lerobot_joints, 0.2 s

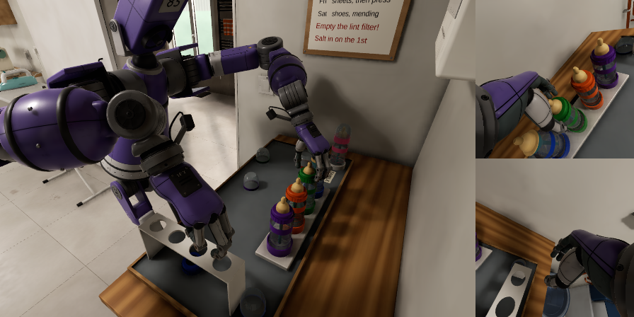R joints 127 68 -98 107 71 -72 52, 527 -317 1141, 1 0 -100, 99 -17 0, 42, tips 15 18 124, 24 75 125, 7 75 125, -10 40 66. L joints 123 38 -112 98 73 -47 46, 569 94 1049, 0 0 -100, -92 39 0, 64, tips 15 -7 124, 24 -86 125, 6 -86 125, -10 -40 66. Torso joints 487. Base. Camera 733 -527 1477, -47 71 -53, 84 54 -2
{"right_j1.pos": 127.0, "right_j2.pos": 68.1, "right_j3.pos": -98.3, "right_j4.pos": 106.9, "right_j5.pos": 70.7, "right_j6.pos": -72.0, "right_j7.pos": 51.9, "right_grip.pos": 44, "right_thumb_x.pos": 15.4, "right_thumb_y.pos": 18.2, "right_thumb_z.pos": 123.9, "right_index_x.pos": 23.8, "right_index_y.pos": 74.9, "right_index_z.pos": 125.2, "right_middle_x.pos": 6.5, "right_middle_y.pos": 75.3, "right_middle_z.pos": 124.9, "right_ring_x.pos": -9.8, "right_ring_y.pos": 40.5, "right_ring_z.pos": 65.7, "left_j1.pos": 122.8, "left_j2.pos": 38.3, "left_j3.pos": -112.1, "left_j4.pos": 97.7, "left_j5.pos": 73.1, "left_j6.pos": -46.7, "left_j7.pos": 46.4, "left_grip.pos": 67, "left_thumb_x.pos": 15.1, "left_thumb_y.pos": -7.3, "left_thumb_z.pos": 124.5, "left_index_x.pos": 24.1, "left_index_y.pos": -86.1, "left_index_z.pos": 125.3, "left_middle_x.pos": 6.2, "left_middle_y.pos": -86.2, "left_middle_z.pos": 125.2, "left_ring_x.pos": -9.7, "left_ring_y.pos": -39.9, "left_ring_z.pos": 65.6, "t1.pos": 486.9, "forward.pos": 0.0, "left.pos": 0.0, "turn_left.pos": 0.0}

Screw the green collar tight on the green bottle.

{"right_j1.pos": 126.9, "right_j2.pos": 68.1, "right_j3.pos": -98.3, "right_j4.pos": 106.9, "right_j5.pos": 70.7, "right_j6.pos": -71.8, "right_j7.pos": 51.8, "right_grip.pos": 44, "right_thumb_x.pos": 15.4, "right_thumb_y.pos": 17.9, "right_thumb_z.pos": 123.9, "right_index_x.pos": 23.8, "right_index_y.pos": 74.6, "right_index_z.pos": 125.4, "right_middle_x.pos": 6.5, "right_middle_y.pos": 75.6, "right_middle_z.pos": 124.7, "right_ring_x.pos": -9.8, "right_ring_y.pos": 40.4, "right_ring_z.pos": 65.8, "left_j1.pos": 124.4, "left_j2.pos": 32.9, "left_j3.pos": -113.9, "left_j4.pos": 99.6, "left_j5.pos": 63.3, "left_j6.pos": -60.7, "left_j7.pos": 78.7, "left_grip.pos": 67, "left_thumb_x.pos": 15.4, "left_thumb_y.pos": -6.6, "left_thumb_z.pos": 124.4, "left_index_x.pos": 24.1, "left_index_y.pos": -86.3, "left_index_z.pos": 125.3, "left_middle_x.pos": 6.2, "left_middle_y.pos": -86.4, "left_middle_z.pos": 125.2, "left_ring_x.pos": -9.8, "left_ring_y.pos": -39.8, "left_ring_z.pos": 65.8, "t1.pos": 487.2, "forward.pos": 0.0, "left.pos": 0.2, "turn_left.pos": 0.0}
